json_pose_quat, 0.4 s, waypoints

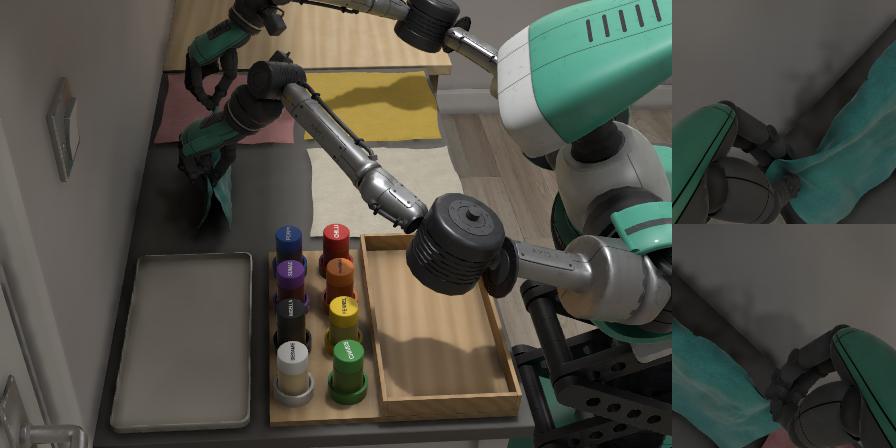R 726 -243 126, 4 0 -100, 98 18 4, 0, tips 16 47 121, 24 55 124, 5 54 123, -10 43 56, -22 42 51. L 724 -47 103, 4 -1 -100, -97 25 -4, 0, tips 17 -45 122, 23 -58 126, 7 -53 124, -10 -43 56, -22 -42 51. Base. Camera 617 1008 863, -6 -78 -63, -100 7 1
{"right": {"position": [0.726, -0.243, 0.126], "rotation": [0.013, 0.641, 0.768, 0.014], "gripper": 0.000, "thumb": [0.016, 0.047, 0.121], "index": [0.024, 0.055, 0.124], "middle": [0.005, 0.054, 0.123], "ring": [-0.010, 0.043, 0.056], "little": [-0.022, 0.042, 0.051]}, "left": {"position": [0.724, -0.047, 0.103], "rotation": [0.013, -0.611, 0.792, -0.015], "gripper": 0.000, "thumb": [0.017, -0.045, 0.122], "index": [0.023, -0.058, 0.126], "middle": [0.007, -0.053, 0.124], "ring": [-0.010, -0.043, 0.056], "little": [-0.022, -0.042, 0.051]}, "base": [0.000, 0.000, 0.000]}

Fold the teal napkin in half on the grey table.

{"right": {"position": [0.743, -0.242, 0.128], "rotation": [0.011, 0.641, 0.768, 0.012], "thumb": [0.018, 0.065, 0.112], "index": [0.021, 0.044, 0.120], "middle": [0.005, 0.044, 0.119]}, "left": {"position": [0.742, -0.047, 0.103], "rotation": [0.014, -0.610, 0.792, -0.015], "thumb": [0.018, -0.064, 0.112], "index": [0.020, -0.042, 0.119], "middle": [0.005, -0.045, 0.118], "ring": [-0.010, -0.042, 0.056], "little": [-0.021, -0.041, 0.051]}}
